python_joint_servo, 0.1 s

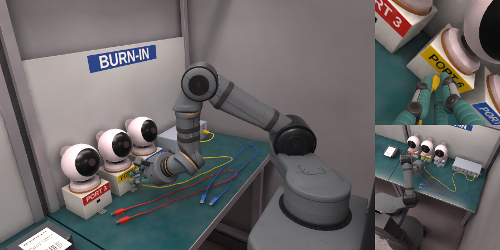R joints 54 -81 49 130 50 -70 108, 661 -12 56, 87 -4 -49, 49 -2 87, 16. Torso joints 695. Base. Camera -14 594 593, 54 -76 -36, -83 -56 -5
arm.servo_j([0.940, -1.413, 0.859, 2.262, 0.864, -1.223, 1.890])
arm.gripper.move(0.016)
torso.move(0.695)
base.move(0.000, 0.000, 0.000)

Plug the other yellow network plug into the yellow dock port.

arm.servo_j([0.942, -1.419, 0.858, 2.268, 0.874, -1.226, 1.894])
arm.gripper.move(0.008)
